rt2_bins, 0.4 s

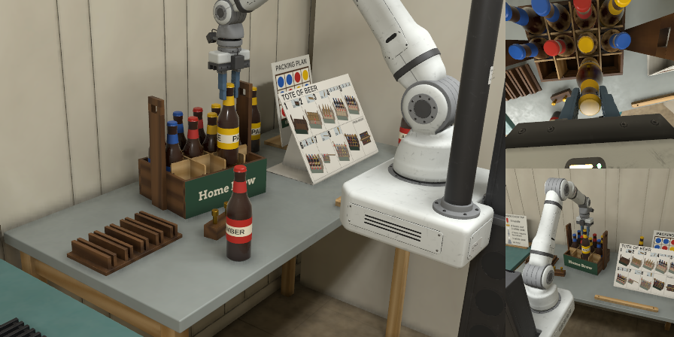R 649 12 311, 1 0 -100, -14 -99 0, 31. Base. Camera -482 1273 733, 59 -72 -35, -77 -64 2

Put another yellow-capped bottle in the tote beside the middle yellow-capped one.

0 128 128 78 128 128 128 254 128 128 128
